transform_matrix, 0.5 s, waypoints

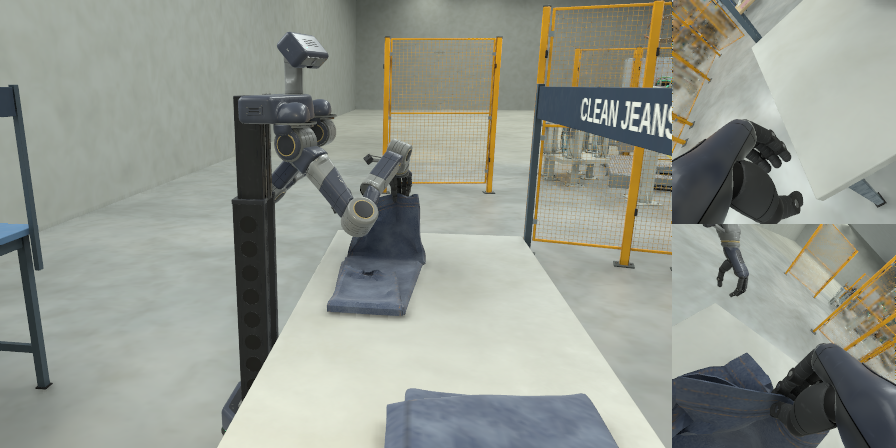R 372 77 232, 0 21 -98, 0 98 21, 1, tips 15 35 125, 21 52 126, 3 52 127, -13 47 122, -28 49 109. L 129 467 87, 0 -1 -100, -100 0 0, 37, tips 15 -21 124, 21 -73 126, 4 -73 126, -12 -73 122, -28 -75 109. Base. Camera 443 -1831 616, -14 96 -25, 99 15 0
right matrix: -1.000 0.001 -0.003 0.372 0.001 0.979 0.205 0.077 0.003 0.205 -0.979 0.232; gripper: 0.001; thumb: 0.015 0.035 0.125; index: 0.021 0.052 0.126; middle: 0.003 0.052 0.127; ring: -0.013 0.047 0.122; little: -0.028 0.049 0.109
left matrix: 0.005 -1.000 -0.002 0.129 -1.000 -0.005 -0.008 0.467 0.008 0.002 -1.000 0.087; gripper: 0.037; thumb: 0.015 -0.021 0.124; index: 0.021 -0.073 0.126; middle: 0.004 -0.073 0.126; ring: -0.012 -0.073 0.122; little: -0.028 -0.075 0.109
base: 0.000 0.000 0.000

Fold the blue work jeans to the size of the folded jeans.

right matrix: -1.000 0.001 -0.003 0.372 0.001 0.979 0.206 0.077 0.003 0.206 -0.979 0.233; gripper: 0.000; thumb: 0.022 0.081 0.098; index: 0.018 0.024 0.112; middle: 0.005 0.035 0.118
left matrix: 0.005 -1.000 0.000 0.129 -1.000 -0.005 -0.008 0.467 0.008 0.000 -1.000 0.087; thumb: 0.015 -0.020 0.124; index: 0.021 -0.073 0.125
